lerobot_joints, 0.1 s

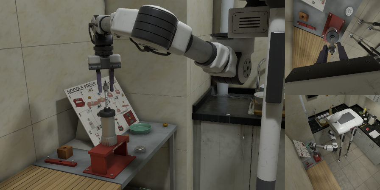R joints -72 110 80 114 68 91 9, 659 87 300, 0 1 -100, -79 -61 -1, 30. Torso joints 656. Base. Camera 126 920 501, 41 -88 -23, -91 -42 -4
{"j1.pos": -72.3, "j2.pos": 109.9, "j3.pos": 79.7, "j4.pos": 113.8, "j5.pos": 68.1, "j6.pos": 91.1, "j7.pos": 8.9, "grip.pos": 27, "t1.pos": 655.6, "forward.pos": 0.0, "left.pos": 0.0, "turn_left.pos": 0.0}

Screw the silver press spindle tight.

{"j1.pos": -72.4, "j2.pos": 109.4, "j3.pos": 79.3, "j4.pos": 114.0, "j5.pos": 68.5, "j6.pos": 91.3, "j7.pos": -19.7, "grip.pos": 27, "t1.pos": 655.4, "forward.pos": 0.0, "left.pos": 0.0, "turn_left.pos": 0.0}
